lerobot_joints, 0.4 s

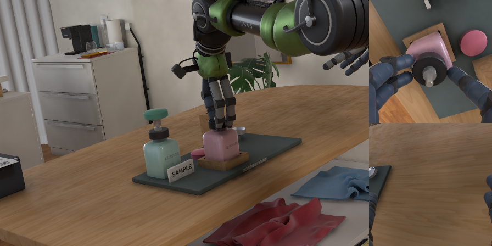R joints 35 5 77 72 -102 21, 546 -294 132, 72 42 -55, 35 -91 -24, 126, tips 0 -75 146, 12 74 147, -12 74 147. L joints -10 -1 100 7 -59 169, 515 131 109, 0 0 -100, 94 -33 0, 41, tips 0 29 146, 12 -28 147, -12 -29 146. Torso joints 815. Base. Camera -446 903 407, 79 -56 -23, -60 -79 -14
{"right_j1.pos": 35.3, "right_j2.pos": 4.7, "right_j3.pos": 76.8, "right_j4.pos": 72.0, "right_j5.pos": -102.4, "right_j6.pos": 20.9, "right_grip.pos": 100, "right_thumb_x.pos": 0.0, "right_thumb_y.pos": -74.8, "right_thumb_z.pos": 145.6, "right_index_x.pos": 11.5, "right_index_y.pos": 73.6, "right_index_z.pos": 146.7, "right_middle_x.pos": -11.5, "right_middle_y.pos": 73.6, "right_middle_z.pos": 146.7, "left_j1.pos": -10.2, "left_j2.pos": -1.3, "left_j3.pos": 99.5, "left_j4.pos": 6.9, "left_j5.pos": -58.9, "left_j6.pos": 169.3, "left_grip.pos": 32, "left_thumb_x.pos": 0.0, "left_thumb_y.pos": 29.4, "left_thumb_z.pos": 145.7, "left_index_x.pos": 11.5, "left_index_y.pos": -28.5, "left_index_z.pos": 146.7, "left_middle_x.pos": -11.5, "left_middle_y.pos": -28.7, "left_middle_z.pos": 146.3, "t1.pos": 815.0, "forward.pos": 0.0, "left.pos": 0.0, "turn_left.pos": 0.0}

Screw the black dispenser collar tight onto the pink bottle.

{"right_j1.pos": 35.3, "right_j2.pos": 4.7, "right_j3.pos": 76.8, "right_j4.pos": 72.0, "right_j5.pos": -102.4, "right_j6.pos": 20.9, "right_grip.pos": 100, "right_thumb_x.pos": 0.0, "right_thumb_y.pos": -74.8, "right_thumb_z.pos": 145.6, "right_index_x.pos": 11.5, "right_index_y.pos": 73.6, "right_index_z.pos": 146.8, "right_middle_x.pos": -11.5, "right_middle_y.pos": 73.6, "right_middle_z.pos": 146.8, "left_j1.pos": -8.7, "left_j2.pos": -1.0, "left_j3.pos": 99.3, "left_j4.pos": 13.8, "left_j5.pos": -60.5, "left_j6.pos": 158.5, "left_grip.pos": 16, "left_thumb_x.pos": 0.0, "left_thumb_y.pos": 24.3, "left_thumb_z.pos": 145.3, "left_index_x.pos": 11.5, "left_index_y.pos": -23.5, "left_index_z.pos": 146.8, "left_middle_x.pos": -11.5, "left_middle_y.pos": -23.7, "left_middle_z.pos": 146.4, "t1.pos": 815.0, "forward.pos": 0.1, "left.pos": 0.1, "turn_left.pos": 0.0}
